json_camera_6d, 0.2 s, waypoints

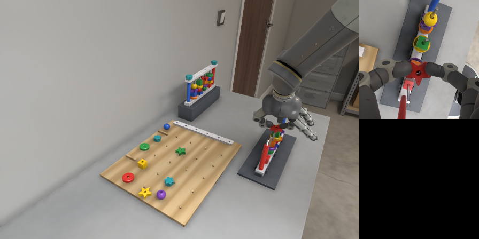R 347 26 832, 22 57 80, 94 10 -33, 20, tips 0 -24 158, 30 110 168, 0 19 160, -30 116 164. Base. Camera 595, 1 -85 -52
{"arm": {"position": [0.347, 0.026, 0.832], "rotation": [0.269, -0.817, 0.509, 0.939, 0.104, -0.329], "gripper": 0.020, "thumb": [0.000, -0.024, 0.158], "index": [0.030, 0.110, 0.168], "middle": [0.000, 0.019, 0.160], "ring": [-0.030, 0.116, 0.164]}, "base": [0.000, 0.000, 0.000]}

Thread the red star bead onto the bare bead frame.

{"arm": {"position": [0.346, 0.061, 0.854], "rotation": [0.270, -0.817, 0.509, 0.939, 0.105, -0.328], "gripper": 0.005, "thumb": [0.000, -0.021, 0.157], "index": [0.030, 0.110, 0.168], "middle": [0.000, 0.016, 0.159], "ring": [-0.030, 0.116, 0.165]}, "base": [0.000, 0.000, -0.001]}
